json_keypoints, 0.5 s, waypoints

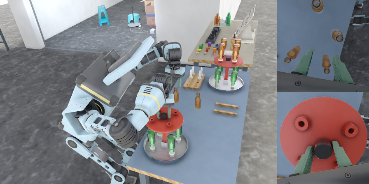R 456 -124 230, 1 0 -100, -98 -21 -1, 44. L 454 198 220, 0 0 -100, -98 19 0, 44. Base. Camera 701 -1032 995, -32 78 -54, 94 31 -11
{"right": {"points": [454.5, -124.6, 350.2, 487.0, -117.4, 230.6, 424.7, -131.0, 229.8]}, "left": {"points": [454.2, 198.1, 339.5, 422.3, 203.9, 219.6, 485.6, 191.7, 219.4]}, "base": [0.0, 0.0, 0.000]}

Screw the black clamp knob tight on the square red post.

{"right": {"points": [454.4, -124.4, 350.2, 464.3, -93.5, 230.4, 447.0, -154.9, 230.1]}, "left": {"points": [454.6, 198.1, 340.1, 422.4, 204.0, 220.3, 485.7, 191.9, 220.0]}, "base": [-0.1, 0.0, 0.000]}
